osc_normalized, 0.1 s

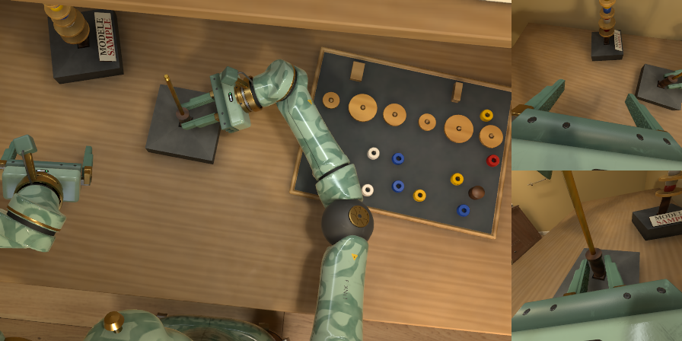R 630 48 73, -30 89 -34, 95 32 0, 28. L 503 248 218, 64 24 -73, 8 -97 -24, 110. Base. Camera 323 -120 1154, 19 2 -98, 10 -100 0

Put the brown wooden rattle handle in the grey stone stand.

[0.000, 0.000, 0.000, 0.000, 0.000, 0.000, 0.28, 0.000, 0.000, 0.000, 0.000, 0.000, 0.000, -1.00, 0.000, 0.000, 0.000]
